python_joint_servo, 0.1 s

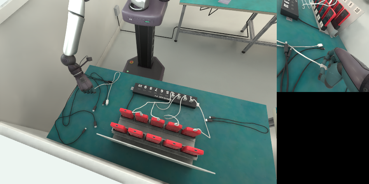R joints 33 73 14 61 41 47 -111, 662 -147 27, 7 6 -100, 61 79 8, 2, tips 18 34 106, 19 58 108, 6 44 64, -10 41 58, -22 41 52. Torso joints 742. Base. Camera 935 289 754, -42 -18 -89, -29 96 -6
arm.servo_j([0.575, 1.272, 0.236, 1.066, 0.710, 0.816, -1.937])
arm.gripper.move(0.002)
arm.move_thumb(0.018, 0.034, 0.106)
arm.move_index(0.019, 0.058, 0.108)
arm.move_middle(0.006, 0.044, 0.064)
arm.move_ring(-0.010, 0.041, 0.058)
arm.move_little(-0.022, 0.041, 0.052)
torso.move(0.742)
base.move(0.000, 0.000, 0.000)

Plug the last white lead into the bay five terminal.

arm.servo_j([0.586, 1.220, 0.244, 1.139, 0.732, 0.771, -1.926])
arm.gripper.move(0.000)
arm.move_thumb(0.019, 0.038, 0.104)
arm.move_index(0.020, 0.052, 0.105)
arm.move_middle(0.007, 0.044, 0.065)
arm.move_ring(-0.011, 0.042, 0.058)
arm.move_little(-0.021, 0.040, 0.053)
